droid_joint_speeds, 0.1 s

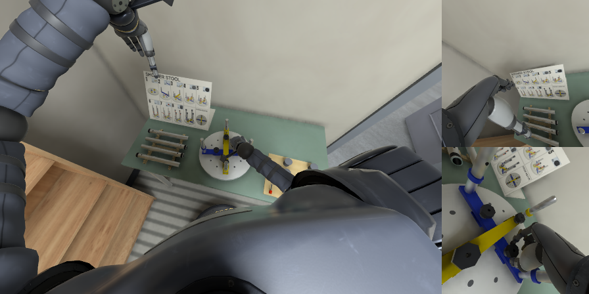R joints -7 21 -23 98 -11 -55 30, 440 -234 70, 1 -17 -98, 100 1 0, 12, tips 7 28 125, 23 65 126, 7 45 70, -10 42 62, -21 41 56. L joints 87 17 -67 91 52 -97 63, 603 24 539, 0 0 -100, -100 0 0, 96, tips 15 12 123, 21 -106 124, 4 -106 125, -13 -107 122, -28 -104 102. Torso joints 845. Base. Head -20 62. Camera 111 -23 819, 44 -16 -88, -34 -94 0

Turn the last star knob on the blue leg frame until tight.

[0.00, 0.00, 0.00, 0.00, 0.00, 0.00, 0.00, 1.00, 0.019, 0.006, -0.013, 0.000, 0.000, 0.000, 0.000, 0.000, 0.000, 0.000, 0.000, 0.000, 0.000, 0.000, 0.000, 0.00, 0.00, 0.00, 0.00, 0.00, 0.00, 0.00, 0.00, 0.000, 0.000, 0.000, 0.000, 0.000, 0.000, 0.000, 0.000, 0.000, 0.000, 0.000, 0.000, 0.000, 0.000, 0.000, 0.000, 0.000, 0.000, 0.00, 0.00, 0.00]
